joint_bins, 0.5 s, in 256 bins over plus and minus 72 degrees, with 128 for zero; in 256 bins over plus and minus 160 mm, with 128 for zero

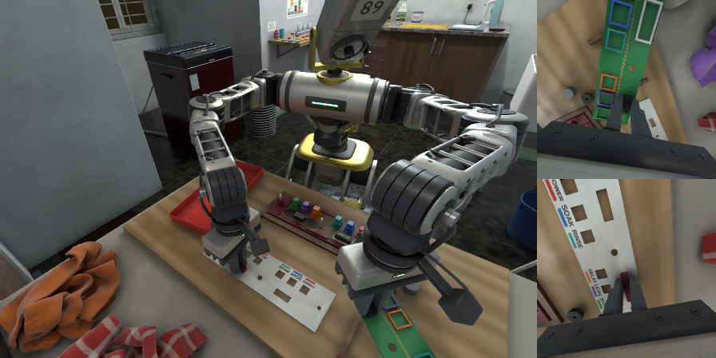R joints 94 6 -96 53 97 -88 -33, 558 -36 34, 0 0 -100, 98 -18 0, 12. L joints 104 26 -97 53 101 -96 -113, 584 219 122, 0 0 -100, 65 -76 1, 14. Torso joints 278. Base. Camera 828 184 508, -71 -37 -60, -44 90 -3

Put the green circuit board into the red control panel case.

128 128 128 128 128 128 128 56 128 128 128 129 127 128 129 19 128 128 128 128
